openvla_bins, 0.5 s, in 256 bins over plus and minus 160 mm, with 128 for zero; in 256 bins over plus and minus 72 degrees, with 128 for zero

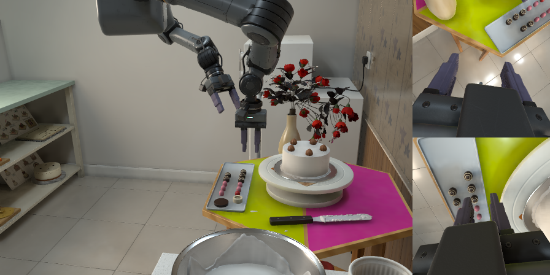R 143 32 1230, 3 94 33, 98 4 -21, 29. L 86 -113 1421, 38 90 -22, -82 21 -52, 70. Base. Camera 553, -3 -94 -33

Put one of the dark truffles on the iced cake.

113 163 158 128 128 128 79 128 128 128 128 128 128 191 128 128 128
